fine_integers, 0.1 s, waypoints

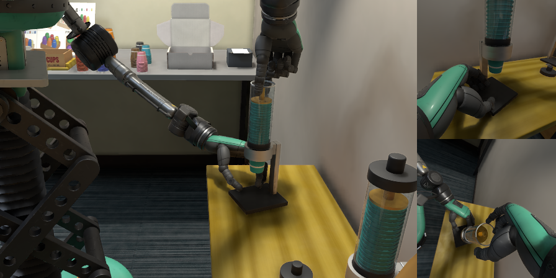R 446 -250 251, -20 -12 -97, 66 72 -22, 39, tips 15 10 125, 15 84 125, 6 44 74, -10 40 66, -21 39 60. L 435 -221 25, -2 -71 -71, -89 33 -31, 27, tips 18 -32 122, 21 -74 126, 4 -74 125, -9 -77 119, -27 -78 109. Camera 75 -888 456, 35 85 -39, 93 -37 1
44643,-24959,25069,-10907,-27795,2806,3931,1512,963,12455,1521,8419,12537,650,4369,7376,-981,4044,6565,-2130,3917,5951,43494,-22127,2506,13330,-21999,8950,2699,1771,-3227,12170,2103,-7413,12555,440,-7438,12516,-917,-7687,11947,-2741,-7783,10932

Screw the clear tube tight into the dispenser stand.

44910,-25129,24940,-3656,-30116,3172,3916,1447,911,12458,1476,8466,12538,651,4370,7387,-985,4059,6561,-2093,3893,5963,43269,-21988,919,13435,-21837,8593,3995,1459,-1920,12448,2100,-7434,12558,360,-7331,12456,-1248,-7571,12140,-2736,-7796,10931
